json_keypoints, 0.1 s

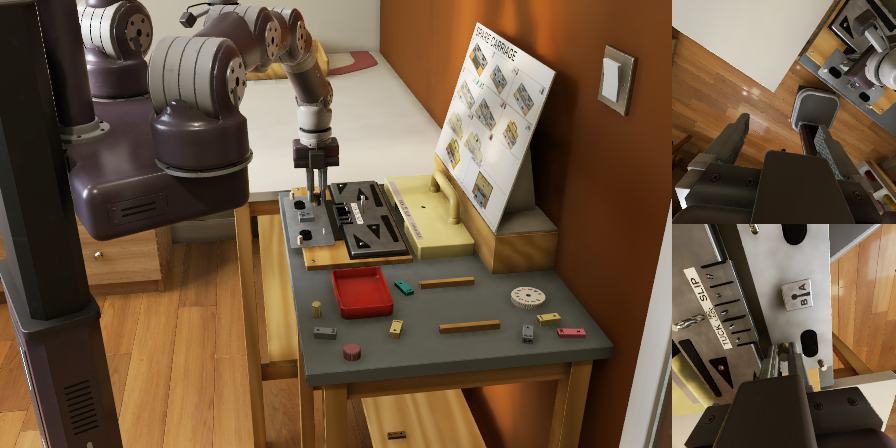R 446 192 42, 0 1 -100, -91 42 0, 15. L 335 362 279, 0 0 -100, 0 -100 0, 94. Base. Camera -260 -1066 688, 46 77 -45, 85 -52 -1
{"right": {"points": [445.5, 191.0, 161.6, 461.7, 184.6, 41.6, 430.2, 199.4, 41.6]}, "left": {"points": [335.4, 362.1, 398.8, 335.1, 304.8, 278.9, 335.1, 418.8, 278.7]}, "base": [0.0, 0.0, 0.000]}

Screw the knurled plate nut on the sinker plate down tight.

{"right": {"points": [444.7, 189.0, 162.4, 456.4, 182.6, 42.4, 432.6, 195.4, 42.4]}, "left": {"points": [334.7, 361.4, 399.2, 334.5, 304.2, 279.3, 334.5, 418.2, 279.1]}}
